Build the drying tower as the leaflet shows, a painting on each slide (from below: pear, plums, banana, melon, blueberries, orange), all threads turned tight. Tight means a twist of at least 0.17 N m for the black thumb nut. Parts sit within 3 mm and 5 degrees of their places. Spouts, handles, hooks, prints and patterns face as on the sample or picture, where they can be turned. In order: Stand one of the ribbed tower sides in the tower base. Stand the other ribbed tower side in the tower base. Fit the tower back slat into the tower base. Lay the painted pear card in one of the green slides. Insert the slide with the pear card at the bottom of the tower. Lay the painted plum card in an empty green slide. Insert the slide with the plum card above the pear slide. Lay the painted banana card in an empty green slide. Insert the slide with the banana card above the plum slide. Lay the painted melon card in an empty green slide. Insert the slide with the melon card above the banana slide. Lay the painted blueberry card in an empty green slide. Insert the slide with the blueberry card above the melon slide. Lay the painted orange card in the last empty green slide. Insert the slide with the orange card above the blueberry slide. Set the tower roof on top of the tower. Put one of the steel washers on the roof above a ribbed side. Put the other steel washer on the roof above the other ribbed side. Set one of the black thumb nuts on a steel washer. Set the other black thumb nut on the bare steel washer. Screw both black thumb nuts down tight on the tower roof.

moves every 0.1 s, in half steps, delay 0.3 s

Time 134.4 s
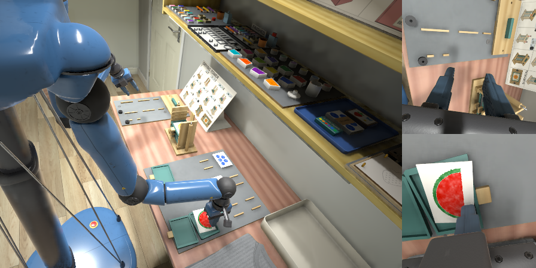C540 R552737384499600498592501539000e473678374 L440692542544585529582449525046e389681460

R506502507500498500500
R510500513500496500500
R513502516500494500500
R514502517500492500500
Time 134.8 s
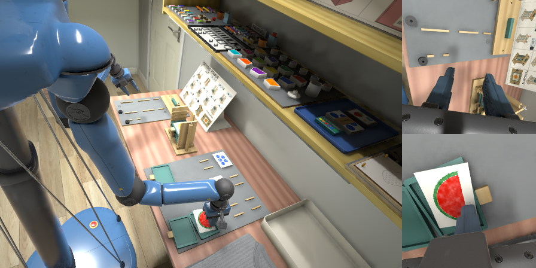C540 R551737385500600500595500532000e472678374 L440692542544585529582449525046e389681460

R514502517500492500500
R514502519500494500500
R513502516500494500500
R510500513500494500500
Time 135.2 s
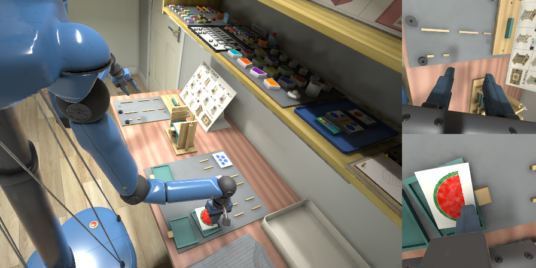C540 R554737389500600500593500537000e475677375 L440692542544585529582449525046e389681460

R506492507
R502482501500500500540
R492476494500500500540
R479476489500500500540
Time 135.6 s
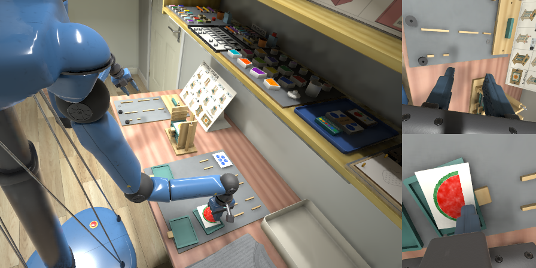C540 R556736391500600500592500540000e478676376 L440692542544585529582449525046e389681460

R473476486500500500540
R476478485500502500540
R486486492500502500540
R496496498500500500540
